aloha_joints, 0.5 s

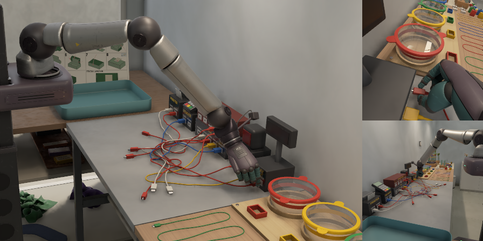R joints 40 81 15 59 91 -30 -40, 631 -423 33, 39 0 -92, -11 -99 -5, 5, tips 8 31 123, 16 58 126, 7 45 63, -10 43 56, -22 42 51. Torso joints 810. Base. Camera -232 -1651 799, 41 84 -36, 91 -42 4
[0.698, 1.411, 0.260, 1.025, 1.585, -0.528, -0.696, 0.05, 0.008, 0.031, 0.123, 0.016, 0.058, 0.126, 0.007, 0.045, 0.063, -0.010, 0.043, 0.056, -0.022, 0.042, 0.051, 0.810, 0.000, 0.000, 0.000]

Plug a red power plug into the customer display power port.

[0.698, 1.408, 0.255, 1.034, 1.575, -0.524, -0.682, 0.12, 0.015, 0.028, 0.124, 0.015, 0.064, 0.125, 0.006, 0.043, 0.072, -0.010, 0.041, 0.062, -0.021, 0.040, 0.056, 0.810, 0.000, 0.000, -0.001]
